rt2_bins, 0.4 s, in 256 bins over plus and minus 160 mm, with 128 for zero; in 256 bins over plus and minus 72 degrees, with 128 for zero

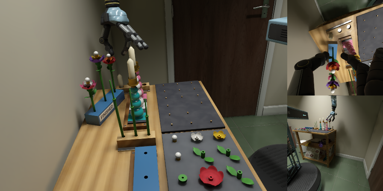R 412 793 1011, -18 8 -98, -63 -77 6, 35, tips 0 -31 175, 30 122 159, 0 28 178, -30 124 157. Base. Camera -502 951 1252, 86 -24 -46, -32 -94 -10

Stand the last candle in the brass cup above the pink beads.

0 142 130 86 129 129 130 196 128 128 128 128 128 128 128 128 128 128 128 128 128 128 128
